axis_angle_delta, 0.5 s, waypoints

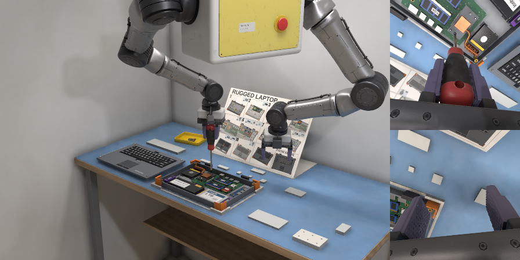R 172 -283 119, 14 -11 -98, -62 -79 0, 82. L 336 -99 183, 0 0 -100, 68 73 0, 31. Base. Camera -1137 776 829, 82 -45 -34, -48 -88 -1

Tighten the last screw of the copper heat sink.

right position: 0.0 0.0 0.0
left position: 0.0 -0.1 -0.1; rotation: 0.01 -0.01 -1.00 43.6; gripper: 2.2
base: 0.0 0.0 0.0
